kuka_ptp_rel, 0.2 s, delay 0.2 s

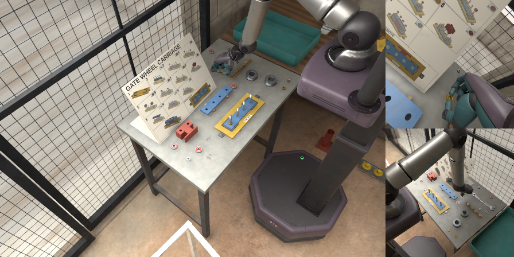R joints 3 73 2 99 -12 -28 1, 559 21 847, 0 0 -100, 99 15 0, 4, tips 18 33 106, 18 60 108, 6 44 64, -10 41 57, -21 41 51. Torso joints 880. Base. Camera -74 897 1883, 41 -42 -81, -76 -65 -6

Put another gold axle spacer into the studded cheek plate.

PTP_REL {A1 -2.56, A2 -1.31, A3 -0.05, A4 7.88, A5 5.03, A6 -6.77, A7 -0.51}
GRIP(0.0)
